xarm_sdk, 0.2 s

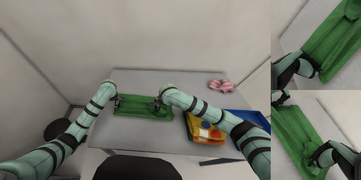R 432 -95 60, -28 -4 -96, 95 13 -28, 0, tips 14 38 101, 17 45 104, 4 46 104. L 440 151 27, -42 3 -91, -90 5 42, 0, tips 12 -33 104, 17 -43 106, 3 -41 106. Base. Camera 124 6 592, 64 6 -77, 8 -100 -1
right.set_servo_cartesian([432.2, -94.7, 59.8, -163.7, -0.1, 97.6])
right.set_gripper_position(0)
right.move_thumb(13.7, 38.2, 101.4)
right.move_index(17.3, 44.8, 104.0)
right.move_middle(3.6, 45.8, 103.8)
left.set_servo_cartesian([439.7, 150.6, 27.0, 155.0, 0.5, -93.4])
left.set_gripper_position(0)
left.move_thumb(12.1, -32.7, 104.3)
left.move_index(17.1, -43.0, 105.7)
left.move_middle(3.3, -41.2, 106.0)
base.move(0.0, 0.0, 0.0)

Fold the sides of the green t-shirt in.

right.set_servo_cartesian([451.0, -95.7, 49.3, -158.0, 0.0, 99.4])
right.move_thumb(14.7, 45.0, 98.6)
right.move_index(16.8, 37.7, 100.9)
right.move_middle(4.2, 43.7, 102.7)
left.set_servo_cartesian([440.0, 150.7, 26.8, 154.9, 0.5, -93.4])
left.move_thumb(14.6, -48.8, 98.0)
left.move_index(16.3, -29.9, 100.3)
left.move_middle(4.0, -34.2, 102.0)
